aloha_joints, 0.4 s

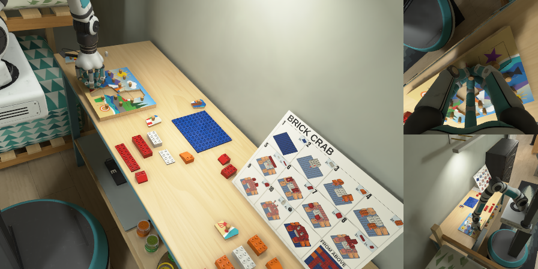R joints -40 44 117 -1 19 40, 399 288 37, 0 0 -100, 100 1 0, 9, tips 0 -10 146, 11 -4 147, 8 11 146, -8 10 147, -11 -3 147. Torso joints 715. Base. Camera 68 -768 792, 51 55 -67, 81 -56 16
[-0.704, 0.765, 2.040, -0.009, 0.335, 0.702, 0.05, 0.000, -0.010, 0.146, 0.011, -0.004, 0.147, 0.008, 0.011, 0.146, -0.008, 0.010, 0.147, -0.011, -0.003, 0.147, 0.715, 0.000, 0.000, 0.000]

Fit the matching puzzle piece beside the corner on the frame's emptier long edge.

[-0.703, 0.762, 2.042, -0.009, 0.336, 0.701, 0.08, 0.000, -0.012, 0.146, 0.013, -0.004, 0.146, 0.008, 0.012, 0.146, -0.009, 0.012, 0.146, -0.013, -0.004, 0.146, 0.715, 0.000, 0.000, 0.000]
